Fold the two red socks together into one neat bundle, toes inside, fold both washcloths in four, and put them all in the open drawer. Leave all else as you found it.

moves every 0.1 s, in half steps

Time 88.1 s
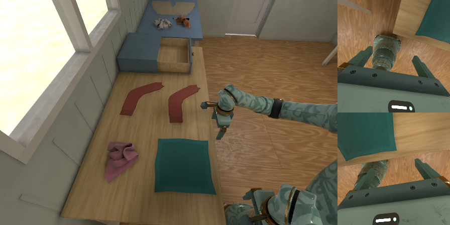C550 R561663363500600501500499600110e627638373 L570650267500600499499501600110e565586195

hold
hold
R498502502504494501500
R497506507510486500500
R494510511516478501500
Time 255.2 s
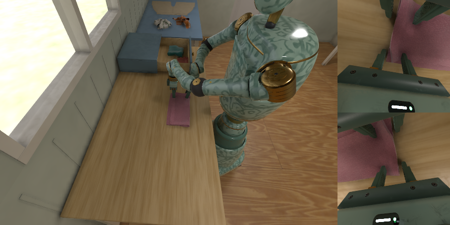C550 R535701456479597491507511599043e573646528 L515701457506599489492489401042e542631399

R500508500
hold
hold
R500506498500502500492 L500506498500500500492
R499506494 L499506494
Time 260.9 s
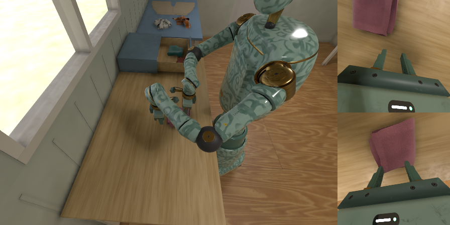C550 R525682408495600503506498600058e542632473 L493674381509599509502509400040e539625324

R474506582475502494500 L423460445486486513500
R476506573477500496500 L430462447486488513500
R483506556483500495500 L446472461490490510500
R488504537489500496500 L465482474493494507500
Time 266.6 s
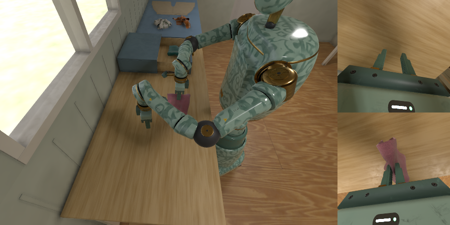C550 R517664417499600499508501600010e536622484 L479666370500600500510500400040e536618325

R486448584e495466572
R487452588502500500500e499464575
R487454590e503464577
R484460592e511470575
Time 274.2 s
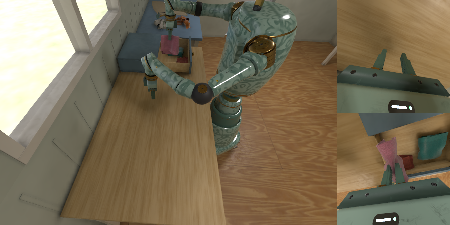C550 R505640538500600500509500600010e556607583 L482666419500600500509500400040e539618374

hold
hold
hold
R501512504
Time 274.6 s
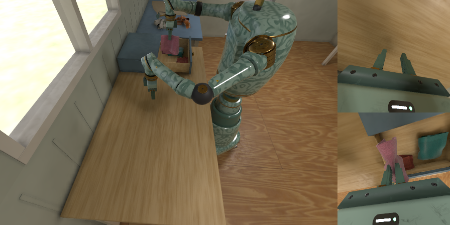C550 R505641538500600500509500600010e556607583 L482666419500600500509500400040e539618374

R498526511
R497544515
R495558515500498500500
R495560507
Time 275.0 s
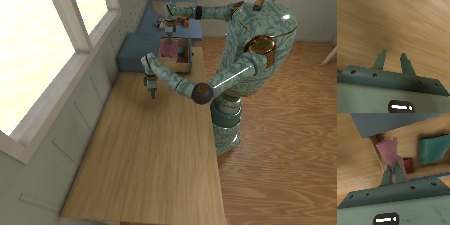C550 R504651541501600500508500600010e558613584 L482666419500600500509500400040e539618374

R495554493e506546487
R494546479500500502500
R495540470
R495536472
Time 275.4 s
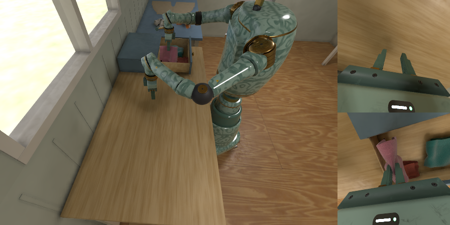C550 R503661536500600500508500600010e558622580 L482666419500600500509500400040e538618374

R496536478496500501500
R497536494492500501500
R500534510488500502500
R502532522486500502500
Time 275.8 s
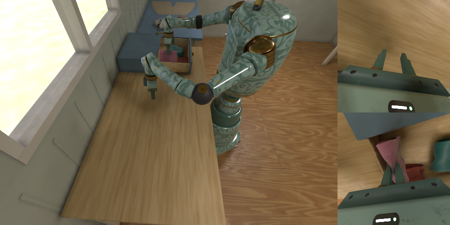C550 R502669536499600493508507599010e560628579 L482666419500600500509500400040e538618374

R501528530484500503500
R502526536482500501500
R505526540482500501500
R505530540484500503500e537524512
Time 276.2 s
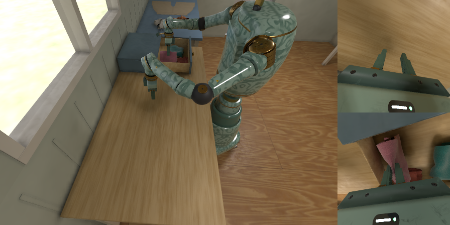C550 R503675544499598481507519598010e568632583 L482666419500600500509500400040e539618374

R503532538486502502500
R502536536488502502500
R500540535492500501500
R499542531
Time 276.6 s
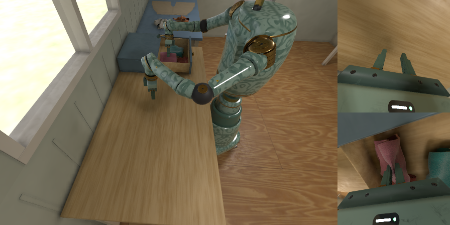C550 R503683552498597474507526596010e573636584 L482666419500600500509500400040e539618374

R499542527
R498540521
R499538514502500500500
R497528509504500499500
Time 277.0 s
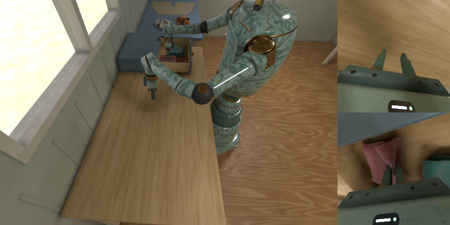C550 R502691556498597475507525596010e574639583 L482666419500600500509500400040e539618374

R499520504
hold
hold
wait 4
R504504501
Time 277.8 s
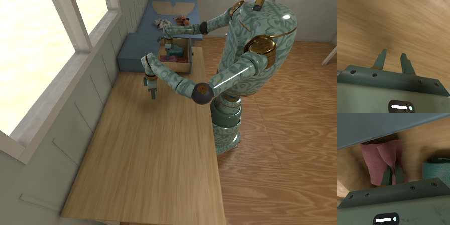C550 R501693556497597475507525597010e574640582 L482666419500600500509500400040e539618374

R505502503
R503500508502500498500
R504498511
R502498514
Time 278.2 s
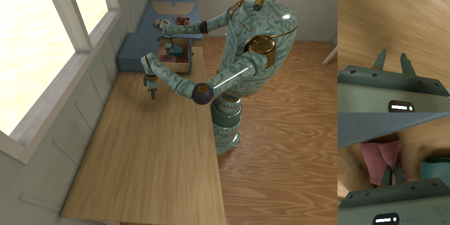C550 R502692557498597476507524597010e574639582 L482666419500600500509500400040e539618374

R502500514
R502502512
R501502508
R501502506
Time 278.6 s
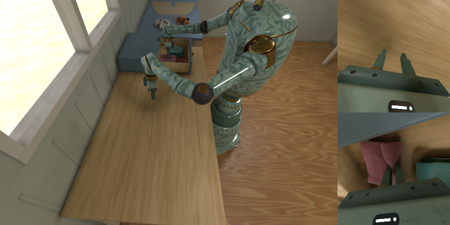C550 R502692560498597476507524597010e575639583 L482666419500600500509500400040e539618374

hold
hold
hold
hold
R500500500502500500522
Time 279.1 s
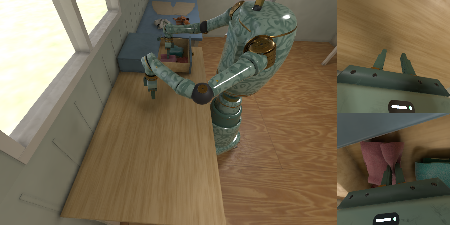C550 R502692560498597476507524597013e575639583 L482666419500600500509500400040e539618374

R500498502
R498494502
R499490506
R502486514
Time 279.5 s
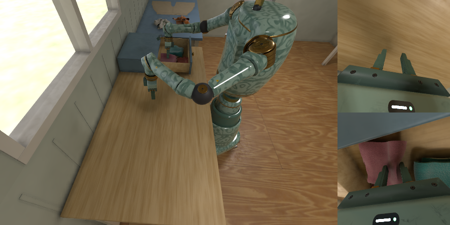C550 R502691561498597476507524597032e575638584 L482666419500600500509500400040e539618374

R504480522
R503466526502500500500
R502448522506500499500
R500428512514500498500
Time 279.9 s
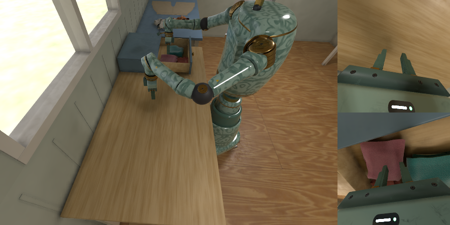C550 R502684566498598478508522597032e575634587 L482666419500600500509500400040e539618374

R502412502522500498528
R508404497526500497500
R515404495526500497500
R530414497520500497500e493450519
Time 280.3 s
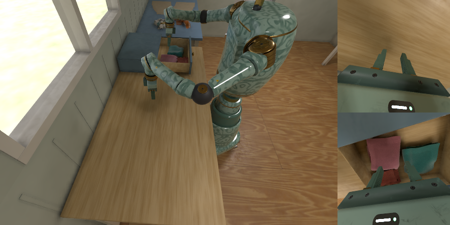C550 R505662565499600498508502600060e571623591 L482666419501600500509500400040e539618374

R540426499509500496500
R539444501504498497500
R529464501
R516484499
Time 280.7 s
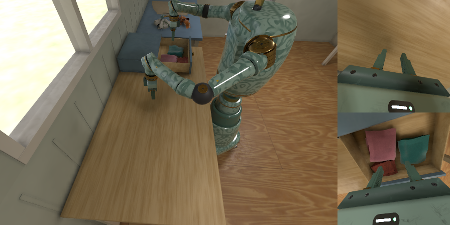C550 R512652566500600501508499600060e574615596 L482666419500600500509500400040e539618374

hold
hold
hold
hold
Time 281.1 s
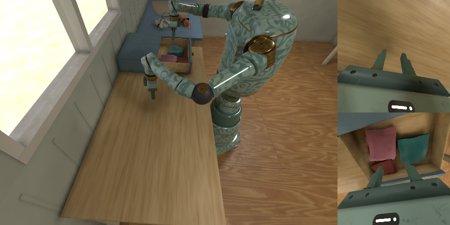C550 R512651566501600501507499600060e574614596 L482666419500600500509500400040e539618374

hold
hold
hold
hold
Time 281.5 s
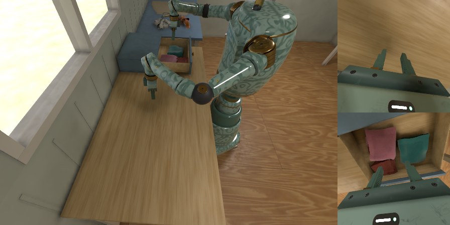C550 R512651566501600501507499600060e574614596 L482666419500600500509500400040e539618374

done
